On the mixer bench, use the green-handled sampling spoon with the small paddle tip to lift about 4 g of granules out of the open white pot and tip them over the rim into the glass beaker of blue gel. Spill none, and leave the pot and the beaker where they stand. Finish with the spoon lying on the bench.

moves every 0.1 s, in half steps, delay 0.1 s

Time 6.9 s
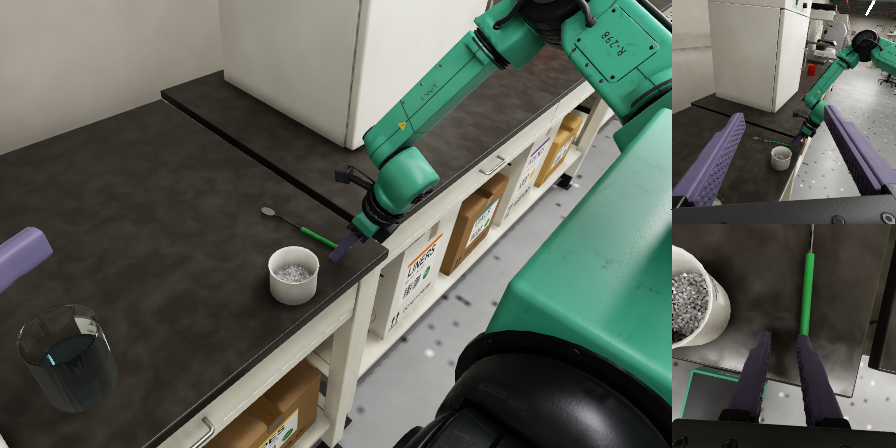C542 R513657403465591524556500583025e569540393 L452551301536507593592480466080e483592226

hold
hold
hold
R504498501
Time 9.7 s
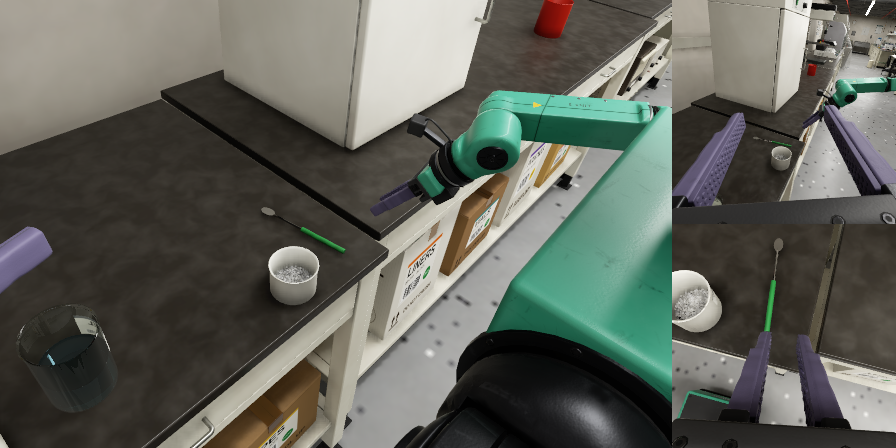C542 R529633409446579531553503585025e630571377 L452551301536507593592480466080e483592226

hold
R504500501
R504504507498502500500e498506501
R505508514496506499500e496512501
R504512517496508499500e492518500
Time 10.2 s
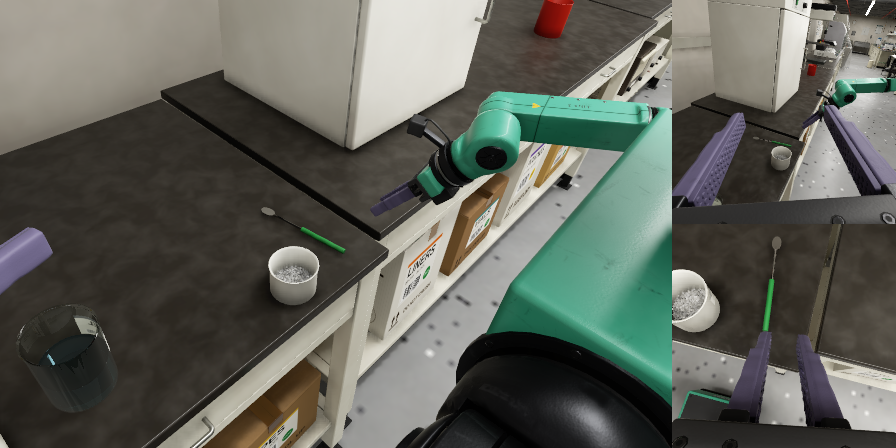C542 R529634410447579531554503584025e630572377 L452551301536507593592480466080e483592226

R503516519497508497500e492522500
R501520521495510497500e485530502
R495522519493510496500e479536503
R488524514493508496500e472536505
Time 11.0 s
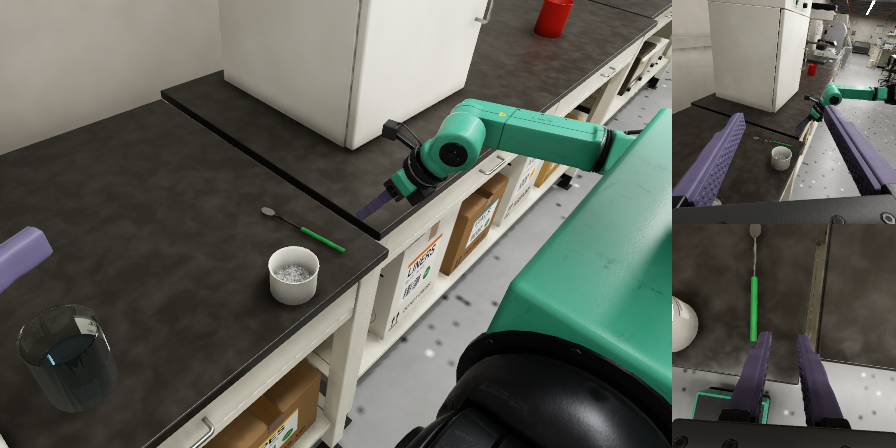C542 R522645417456586526563508577025e618586380 L452551301536507593592480466080e483592226

R454514495496494493500e445518522
R454508495498492491500e447512522
R458502494500492492500e450504521
R464498495502492492500e452500519
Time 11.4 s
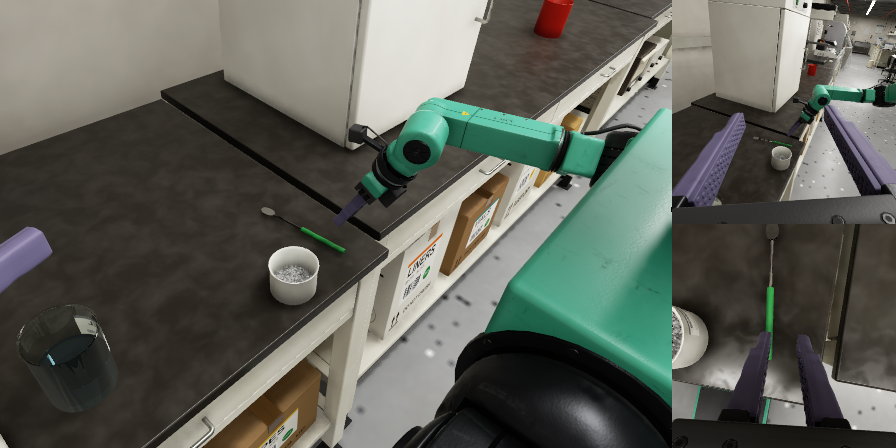C542 R513647416460589523560506580025e609588384 L452551301536507593592480466080e483592226

R469496499504494493500e457496516
R475494500504494493500e464496514
R482494500503496495500e472494512
R488494499503496497500
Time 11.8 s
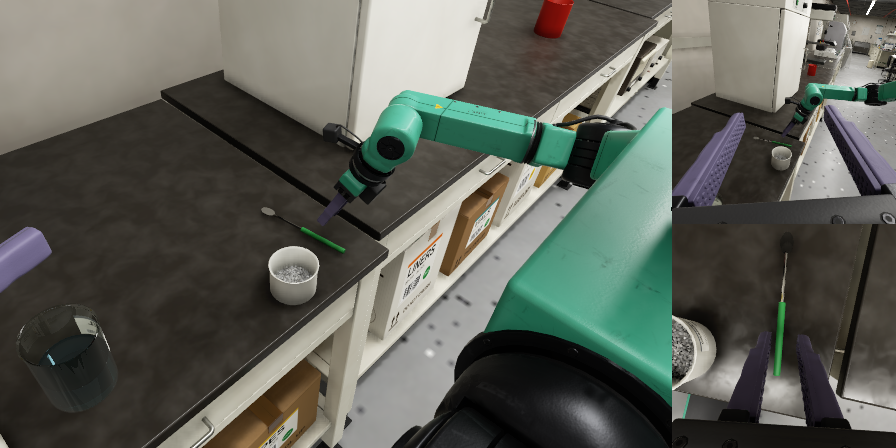C542 R507647416464590523556501583025e600588387 L452551301536507593592480466080e483592226

hold
hold
hold
R500506502
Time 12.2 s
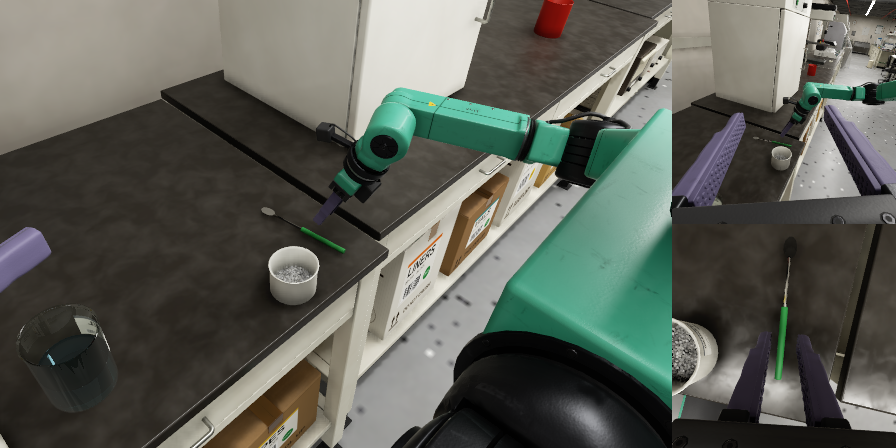C542 R505647416465591524555500584025e598587388 L452551301536507593592480466080e483592226

R495518505
R488534507
R485546511500502502500
R485548511
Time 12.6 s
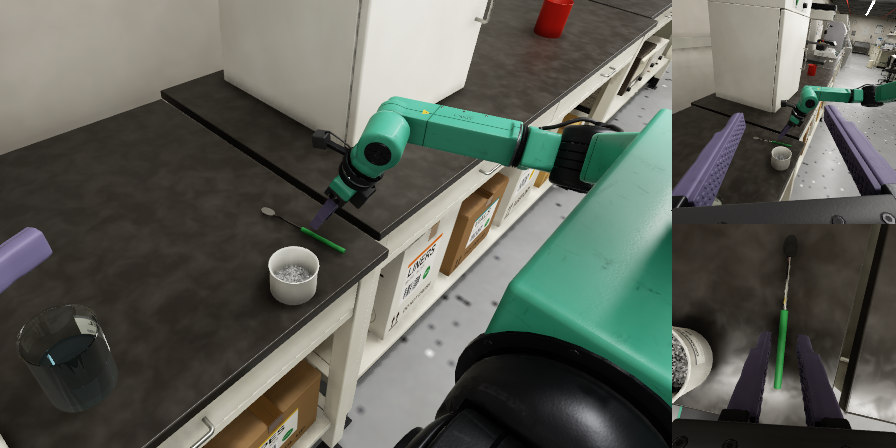C542 R503654418465591523555500583025e594590387 L452551301536507593592480466080e483592226

R487542509
R490532508
R495522505
R498514501
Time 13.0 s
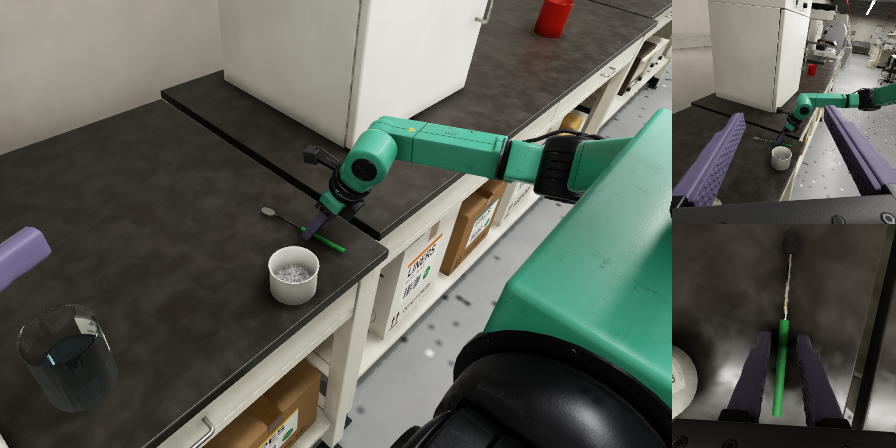C542 R500661419465591523556500583025e590592386 L452551301536507593592480466080e483592226

R500508502
R500504500
hold
hold
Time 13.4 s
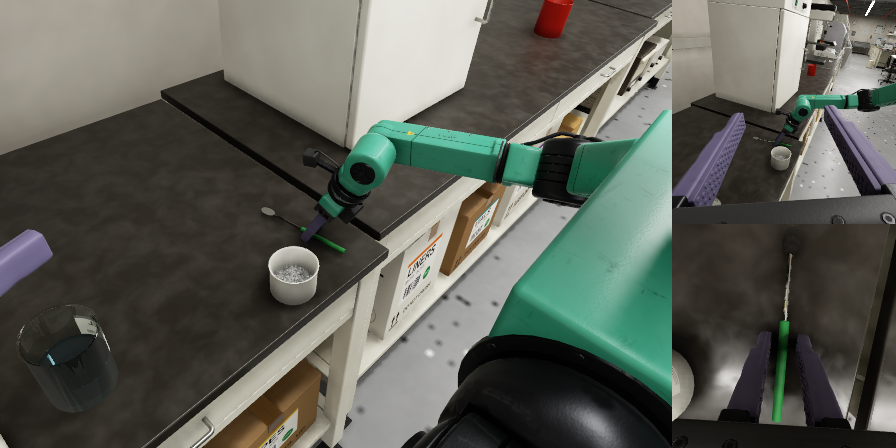C542 R500662419464590524556500583025e589593385 L452551300536507593592480466080e483592226

R500502500
hold
R500502500500500500475
hold
hold
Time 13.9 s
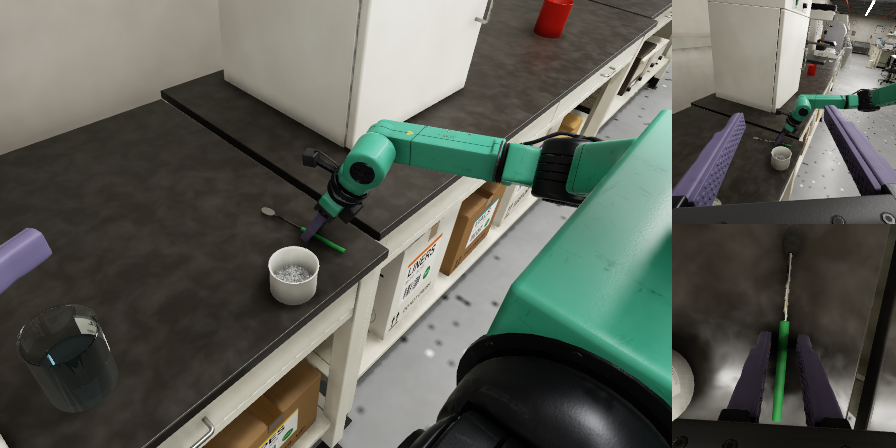C542 R500662419465591524556500583025e589593385 L452551301536507593592480466080e483592226

hold
hold
hold
R502496499
R505490497
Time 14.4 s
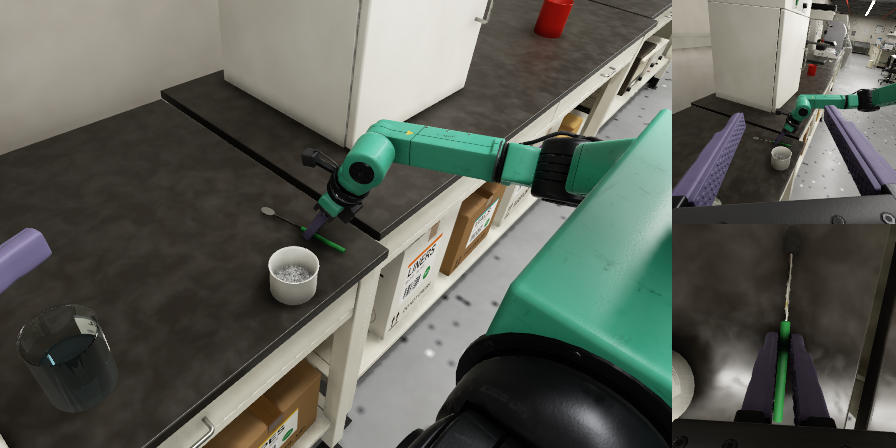C542 R500662419465591524556500583012e589593385 L452551301536507593592480466080e483592226

R509474496
R514454493
R518438486
R522430479500502500500
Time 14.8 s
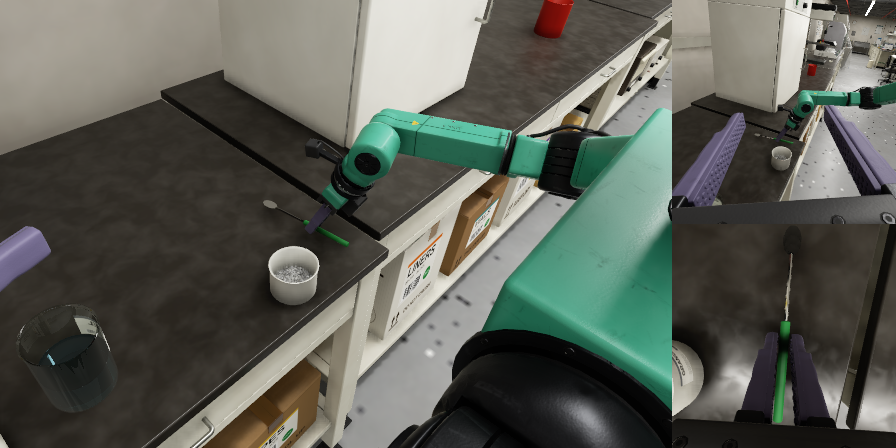C542 R501655418464590524556500583012e592591386 L452551301536507593592480466080e483592226

R520434468500506500500
R514446450498512500500
R509464430498518500500
R505480413500524500500
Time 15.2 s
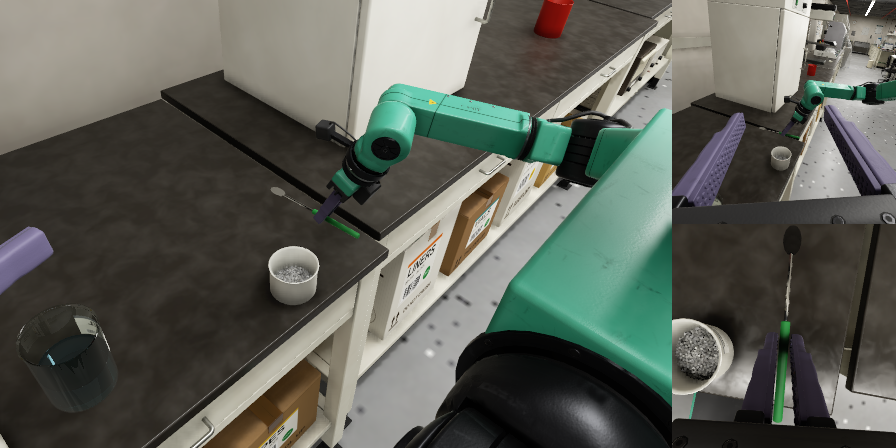C542 R505642410466590526561500579012e597587388 L452551301536507593592480466080e483592226

R502492400500528500500
R501496395498530500500
R502494402495528497500
R502490410489524493500
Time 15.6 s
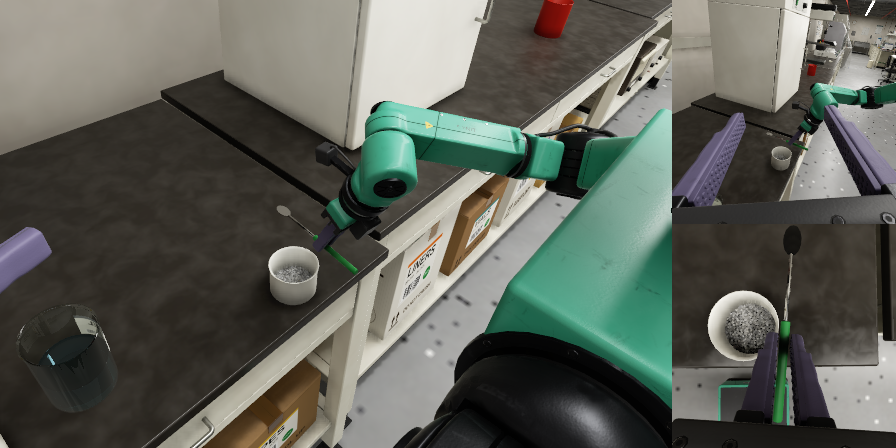C542 R505641389471590532576501565012e594591386 L452551301536507593592480466080e483592226

R501486422484522490500e442512492
R501480436479518486500e440496502
R501476447473514483500e443486506
R501472453469512482500e448478510
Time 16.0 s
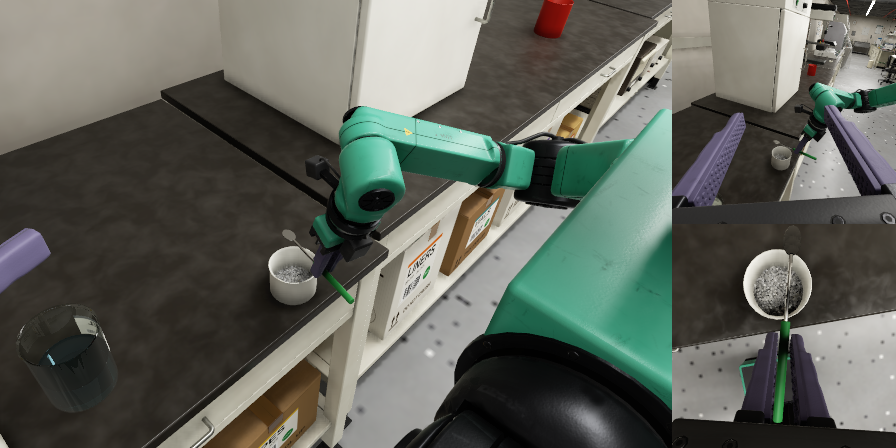C542 R505637373484596523585502553012e583594385 L452551301536507593592480466080e483592226

R502472459471512483500e456474510
R502476466475510486500e465478508
R502482474480506489500e476482506
R504486483487504493500e484486504
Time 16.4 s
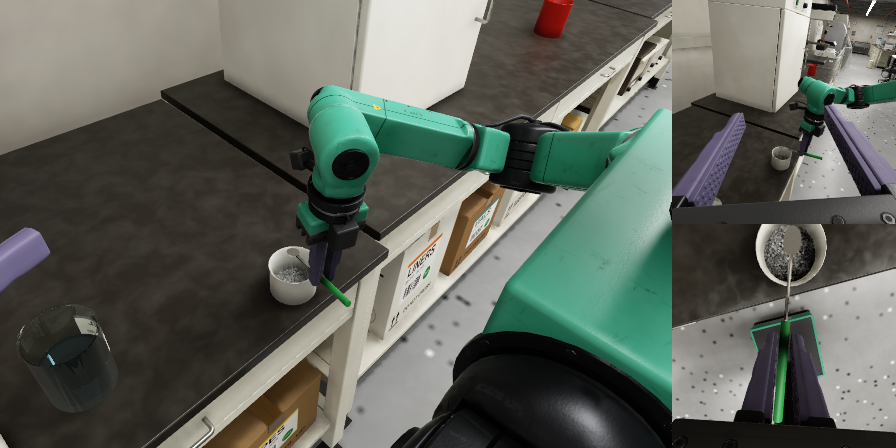C542 R505632365497600505589501546012e573589386 L452551301536507593592479466080e483592226

R502492490493504496500e491492502
hold
hold
hold
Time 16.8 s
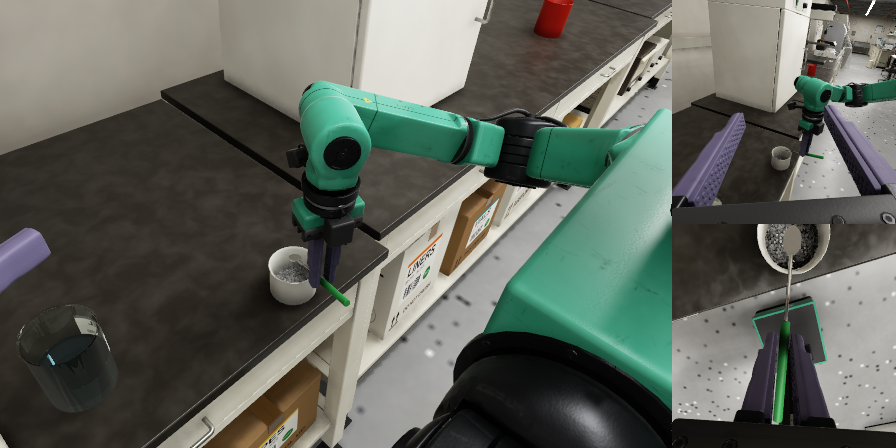C542 R505631363500600500590500544012e571587387 L452551301536507593592480466080e483592226

R503496503494498499500
R503494505485498494500e497488505
R500492508476500488500e489476510
R497492512471500485500e483472510
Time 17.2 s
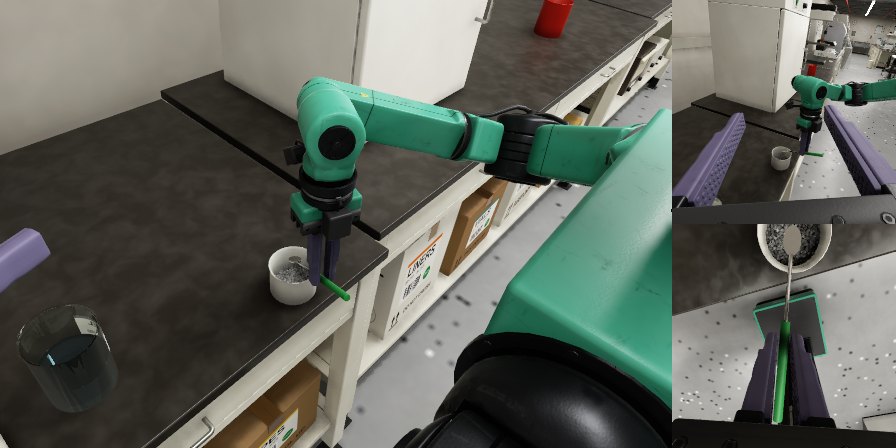C542 R505630364505599490590500544012e570585388 L452551301536507593592480466080e483592226

R494492515466500486500e481470510
R496494517466500486500e476476504
R495494519467500484500e467478498
R495498519467500484500e461486490
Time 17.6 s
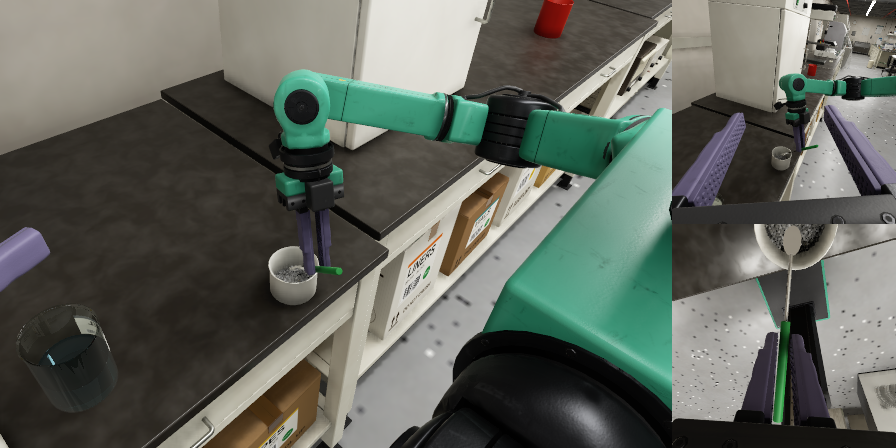C542 R503629367517592466589500545012e565579389 L452551301536507593592480466080e483592226

R492504523468502486500e455494483
R492512525470502487500e449494475
R492520523476500488500
R493524519483500492500
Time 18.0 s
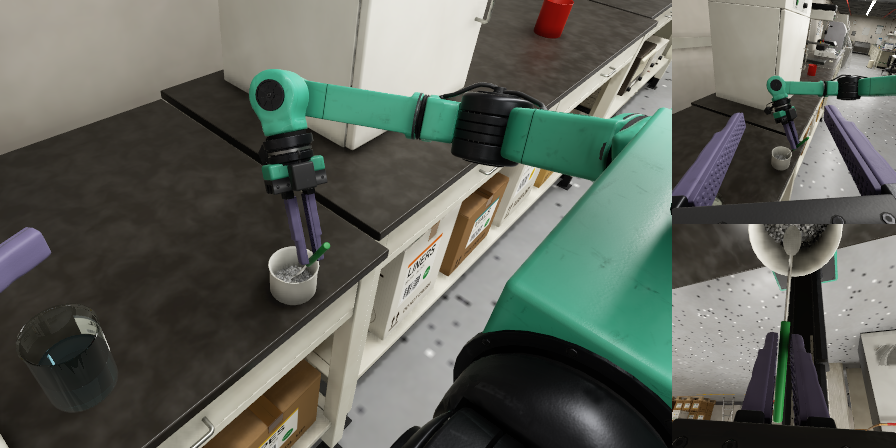C542 R500631372526579445590501544012e554578384 L452551301536507593592480466080e483592226

R497522512500500500500
R503522503517500508500
R509524496528500513500
R509522496533500516500
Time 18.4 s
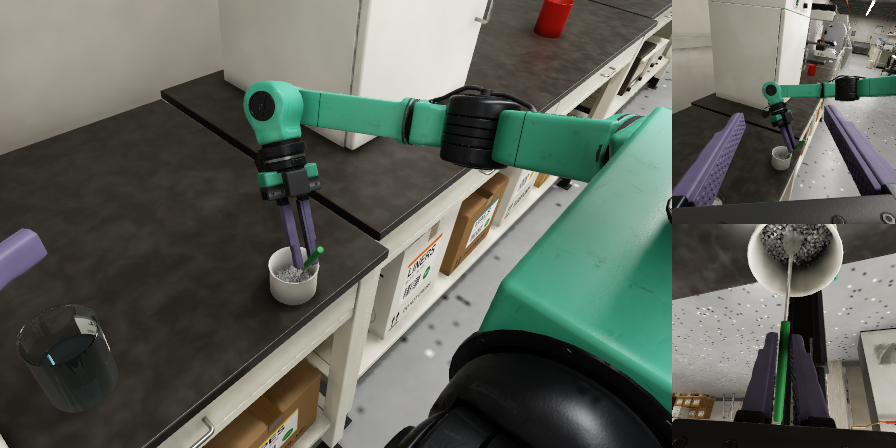C542 R499636374524583450590500544012e553578383 L452551301536507593592479466080e483592226

R506522499533500516500
R502522500531500516500
R503516497531500516500
R504508491531500516500
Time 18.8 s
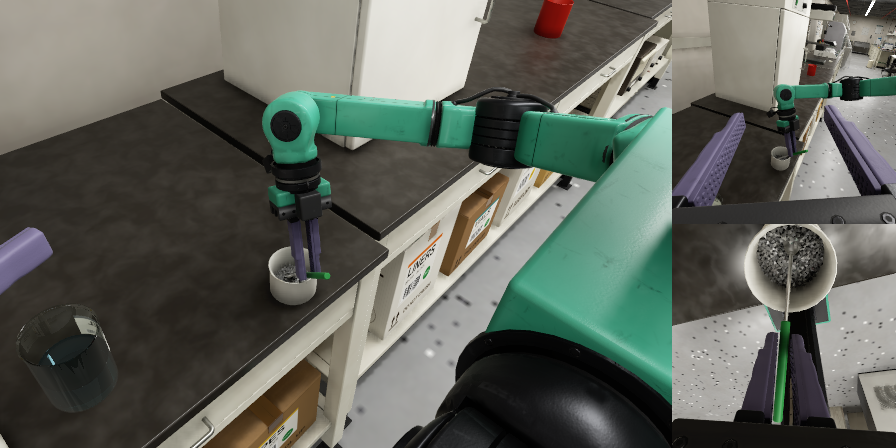C542 R500641373512596475590500544012e565580389 L452551301536507593592480466080e483592226

R510504486531500516500
R512502484533500516500
R510504484533500516500
R508506485533500516500
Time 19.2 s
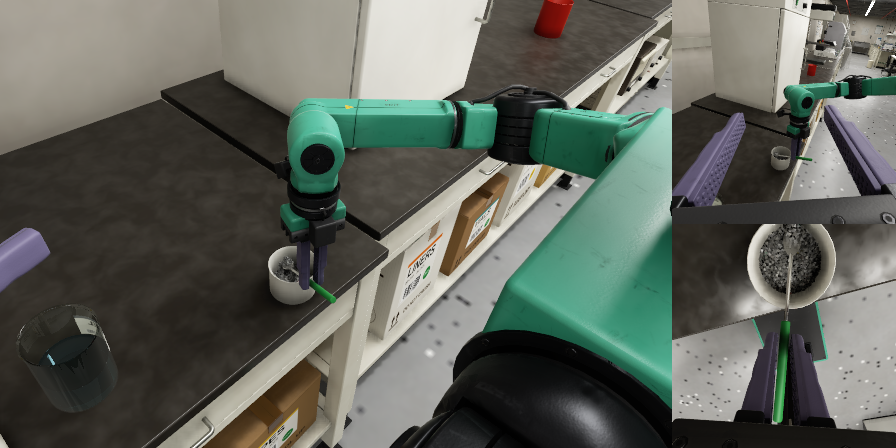C542 R502642370499600499590501544012e571580391 L452551301536507593592480466080e483592226

R507508489528500513500
R506506493522500512500
R506504493517500508500
R508504492513500505500
